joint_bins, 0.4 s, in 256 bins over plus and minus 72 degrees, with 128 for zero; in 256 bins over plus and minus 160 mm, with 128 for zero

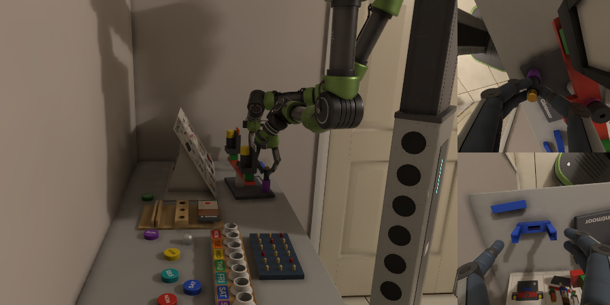R joints -15 14 67 -39 -66 -105, 570 -157 94, 0 0 -100, -67 75 0, 97, tips 0 -58 146, 12 56 147, -12 56 147. L joints -39 -11 97 -34 -67 -114, 378 49 101, -3 -1 -100, 95 31 -3, 10, tips 0 15 145, 12 -11 146, -12 -13 147. Torso joints 803. Base. Camera -334 1276 578, 56 -78 -28, -81 -59 2

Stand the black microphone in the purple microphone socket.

128 128 128 128 128 128 196 128 128 128 128 128 128 128 128 128 128 128 128 128 128 128 12 128 135 130 128 122 130 128 121 131 128 128 128 128
